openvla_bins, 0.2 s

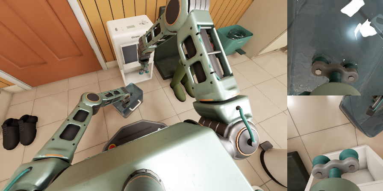R 3 -183 755, 0 48 88, -94 30 -17, 40. L -152 110 934, -1 48 88, 74 59 -32, 0. Camera 907, 0 -48 -88

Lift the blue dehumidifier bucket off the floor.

128 128 128 128 128 128 255 140 131 131 127 111 94 0
